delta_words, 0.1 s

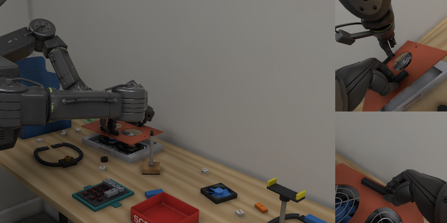R -92 539 1492, -17 95 26, 66 -8 74, 7, tips 14 28 105, 23 48 106, 6 48 105, -8 36 47, -18 35 43. L -196 540 1416, 13 98 15, -64 20 -74, 6, tips 13 -30 104, 17 -48 105, 3 -48 105, -11 -49 102, -23 -44 92. Base. Camera 629, 1 31 95, 100 -3 0

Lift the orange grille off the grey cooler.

R right 1 tipaway 0 open 2t501498500i503501500m502501500r500499500l500500500 L away 1 tipaway 0 close 6t505463476i499522488m501512494r501505499l500500500 B500500500
